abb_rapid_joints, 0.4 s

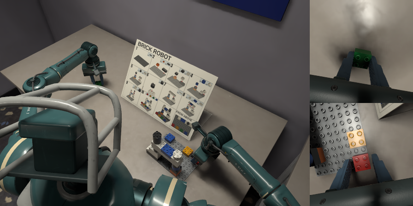R joints 87 80 -86 133 -87 75 -15, 349 -253 36, 14 25 -96, 92 -40 2, 42. L joints 91 35 -91 49 91 -90 -136, 610 335 25, -1 -1 -100, -49 87 0, 31. Torso joints 254. Base. Camera -129 -259 856, 63 24 -74, 34 -94 -2
T_ROB_R: MoveAbsJ [87.3,80.4,-85.8,132.8,-86.5,75.0,-14.6], vmax, fine, tool0;
T_ROB_R: g_MoveTo 41.6;
T_ROB_L: MoveAbsJ [90.7,35.1,-90.7,49.4,91.1,-90.4,-136.4], vmax, fine, tool0;
T_ROB_L: g_MoveTo 30.5;
Set_torso [254.1];
Set_base [0.0,0.0,0.0];

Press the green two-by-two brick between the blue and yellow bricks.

T_ROB_R: MoveAbsJ [90.9,81.8,-80.9,124.7,-78.5,82.1,-23.3], vmax, fine, tool0;
T_ROB_R: g_MoveTo 45.6;
T_ROB_L: MoveAbsJ [93.2,36.6,-88.3,63.8,91.5,-94.3,-119.1], vmax, fine, tool0;
T_ROB_L: g_MoveTo 20.5;
Set_base [0.1,0.2,0.0];
